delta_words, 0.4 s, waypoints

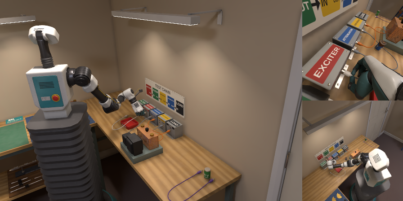R -133 954 1813, 17 93 32, 51 19 -84, 0, tips 17 37 106, 19 53 108, 7 44 66, -10 41 59, -21 40 53. Base. Camera 997, -3 41 91, 100 6 0

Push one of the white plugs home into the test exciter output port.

R right 8 up 4 away 6 cw 3 open 1t501509495i502490494m500501497r500502497l500501498 B500500500
